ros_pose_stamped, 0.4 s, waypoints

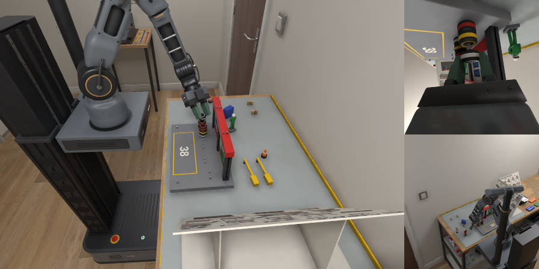R 416 20 102, 35 -55 -76, 85 53 1, 31. Base. Camera 375 -661 609, 4 74 -67, 100 -5 1
pose: {position: {x: 0.4159, y: 0.0203, z: 0.1017}, orientation: {x: 0.454, y: 0.821, z: -0.164, w: 0.305}}
gripper: {position: 0.0311}
base: {forward: 0.0000, left: 0.0000, turn_left: 0.000}

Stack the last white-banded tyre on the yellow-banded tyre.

pose: {position: {x: 0.4156, y: 0.0205, z: 0.0924}, orientation: {x: 0.454, y: 0.821, z: -0.164, w: 0.305}}
gripper: {position: 0.0014}
base: {forward: 0.0001, left: 0.0000, turn_left: 0.000}
